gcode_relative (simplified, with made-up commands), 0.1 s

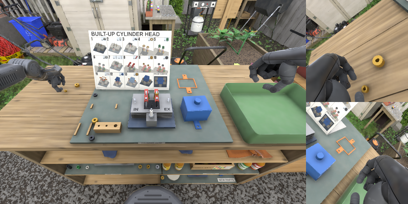R 369 -326 248, 0 -1 -100, 97 26 -1, 9, tips 17 29 107, 18 64 108, 6 44 74, -10 40 66, -21 39 59. L 613 510 28, 0 0 -100, -98 -18 0, 13, tips 17 -27 106, 17 -67 108, 6 -43 74, -10 -40 66, -22 -39 60. Base. Head 0 45. Camera 71 -1 495, 68 0 -73, 0 -100 0

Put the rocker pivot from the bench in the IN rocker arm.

T1 G91 G1 X0.0 Y0.0 Z0.0 A0.0 B0.0 C0.0 S9.2
T2 G91 G1 X0.5 Y-0.2 Z-5.0 A0.0 B0.0 C0.0 S13.3
